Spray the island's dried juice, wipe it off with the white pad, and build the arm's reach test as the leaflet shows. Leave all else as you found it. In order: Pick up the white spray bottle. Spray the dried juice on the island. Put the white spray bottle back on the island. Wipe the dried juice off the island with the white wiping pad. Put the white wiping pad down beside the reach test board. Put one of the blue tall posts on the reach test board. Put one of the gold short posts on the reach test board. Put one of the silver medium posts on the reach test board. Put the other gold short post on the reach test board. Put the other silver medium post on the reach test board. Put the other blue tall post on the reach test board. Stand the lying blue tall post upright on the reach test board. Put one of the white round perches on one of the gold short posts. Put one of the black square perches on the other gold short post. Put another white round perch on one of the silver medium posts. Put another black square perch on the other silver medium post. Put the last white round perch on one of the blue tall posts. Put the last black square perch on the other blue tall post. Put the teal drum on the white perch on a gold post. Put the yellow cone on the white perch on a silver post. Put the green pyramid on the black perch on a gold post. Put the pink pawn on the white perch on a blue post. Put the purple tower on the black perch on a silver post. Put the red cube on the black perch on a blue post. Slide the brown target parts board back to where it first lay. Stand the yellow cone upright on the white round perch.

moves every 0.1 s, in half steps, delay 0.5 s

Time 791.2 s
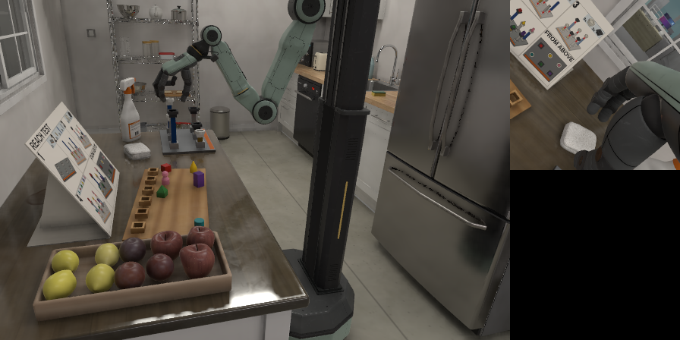C523 R430576592486599507410491457054t520519649i531592650m508593650r487549579e514590615

R529516398497480497500
R531520398497480497500
R530522400496478499500
R530524400496478499500
R530526400497478497500
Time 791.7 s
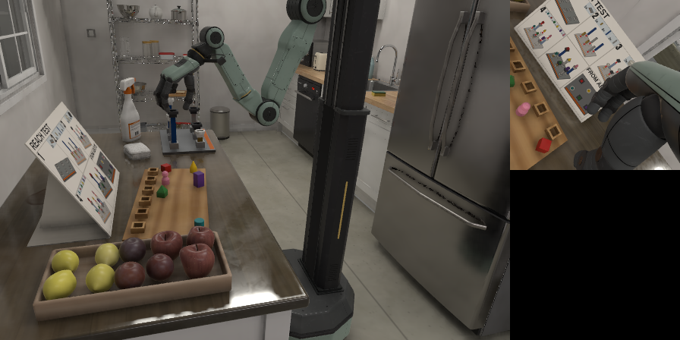C523 R438577562488599504421493439054t520519649i531592650m508593650r487549579e515589605

R529530402497478497500
R529532402497478497500
R531534403495478496500
R531536405494478498500
R530538407496478499500
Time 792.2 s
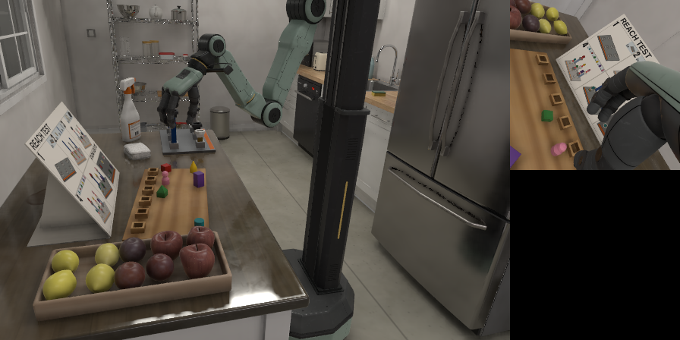C523 R446583534490599501434494425054t520519649i531592650m508593650r487549579e517588597

R530540407496478499500
R530546407496478499500
R529548409497478497500
R528552412497480497500
R528556414494480498500
